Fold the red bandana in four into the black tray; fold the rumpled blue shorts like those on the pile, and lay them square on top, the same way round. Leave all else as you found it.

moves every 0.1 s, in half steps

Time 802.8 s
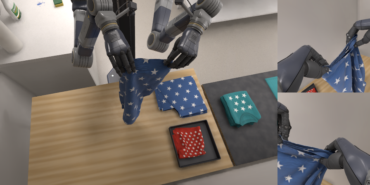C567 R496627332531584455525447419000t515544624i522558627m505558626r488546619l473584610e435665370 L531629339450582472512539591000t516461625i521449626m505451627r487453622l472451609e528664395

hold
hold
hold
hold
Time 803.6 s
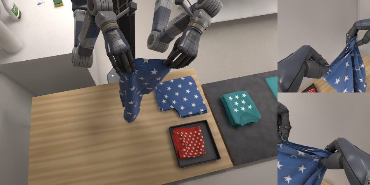C567 R496627332531584455525447419000t515544624i522558627m505558626r488546619l473584610e435665370 L531629339450582472512539591000t516461625i521449626m505451627r487453622l472451609e528664395

hold
hold
hold
hold
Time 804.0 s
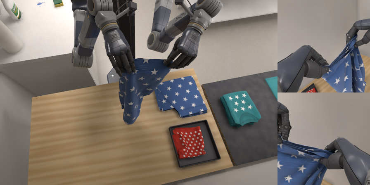C567 R496627332531584455525447419000t515544624i522558627m505558626r488546619l473584610e435665370 L531629339450582472512539591000t516461625i521449626m505451627r487453622l472451609e528664395

hold
R501498503499500497500 L501496503501500498500
R501500503500500496500 L501494503502500497500
R503502502501500494500 L503492502502498492500
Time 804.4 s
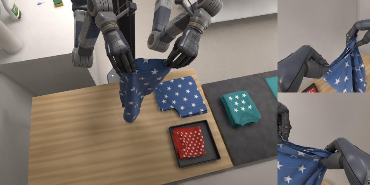C567 R496627332532583455524447419000t515544624i522558627m505558626r488546619l473584610e435666371 L531629339451583473513538592000t516461625i521449626m505451627r487453622l472451609e528664394

R506504501503500490500 L503488502501498489500
R506506501502500488500 L503486502502500488500
R506506501503500486500 L504484500503500486500
R506506501503500486500 L504482500503500486500
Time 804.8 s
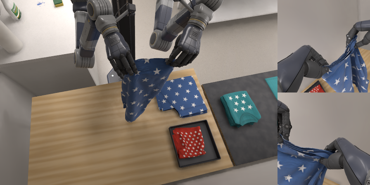C567 R498629331540581457518447417000t515544624i522558627m505558626r488546619l473584610e436670372 L532626339460588474516534593000t516461625i521449626m505451627r487453622l472451609e531660393

R506508501503498486500 L504482500503500486500
R506508501502500485500 L504482500503500486500
R506506501502500485500 L504482500502500485500e526482494
R506506501503500486500 L503486502502500485500e534488496
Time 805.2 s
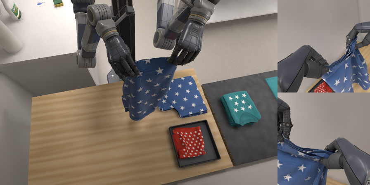C567 R500631331549577459513447416000t515544624i522558627m505558626r488546619l473584610e436675376 L533623338470593476519530593000t516461625i521449626m505450627r487453622l472451609e534655391

R506506501501500489500 L503488502501500489500e531490497
R503504502499500493500 L503490502501500494500e524492498
R501502503501500494500 L502494501500500496500e519494499
R501498503 L501496503
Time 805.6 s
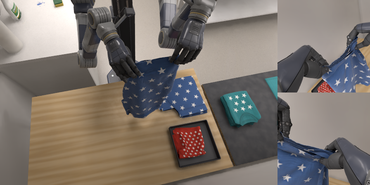C567 R501632330554574460510447415000t515544624i522558627m505558626r488546619l473584610e436679378 L534622338475594477521528594000t516461625i521449626m505450627r487453622l472451609e540653390

hold
hold
hold
hold
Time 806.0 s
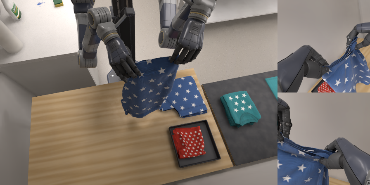C567 R501632330554574460510447415000t515544624i522558627m505558626r488546619l473584610e437678378 L534622338475594477521528594000t516461625i521449626m505450627r487453622l472451609e540653390

hold
R499496506 L499496506e512498500
hold
hold
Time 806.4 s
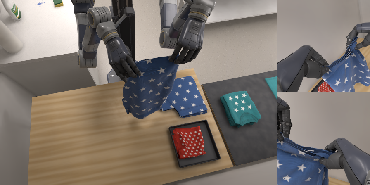C567 R501632331554574460510447415000t515544624i522558627m505558626r488546619l473584610e437678378 L534621338475594477521528594000t516461625i521449626m505450627r487453622l472451609e541653391

hold
R498498503
hold
L501498503501500498500
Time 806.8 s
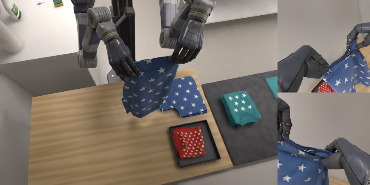C567 R501632331554574460510447415000t515544624i522558627m505558626r488546619l473584610e437678378 L534621338475594477521528594000t516461625i521449626m505450627r487453622l472451609e541653391

hold
L500498504
hold
hold
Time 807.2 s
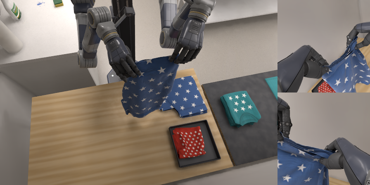C567 R501632331554574460510447415000t515544624i522558627m505558626r488546619l473584610e437678378 L534621338476594478521528594000t516461625i521449626m505450627r487453622l472451609e541653390

hold
hold
hold
hold
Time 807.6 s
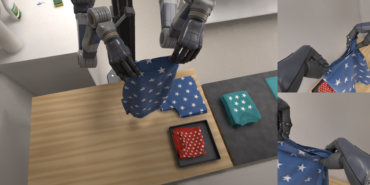C567 R501632331554574460510447415000t515544624i522558627m505558626r488546619l473584610e437678378 L534621338476594478521528594000t516461625i521449626m505450627r487453622l472451609e541653390

hold
hold
hold
hold
hold
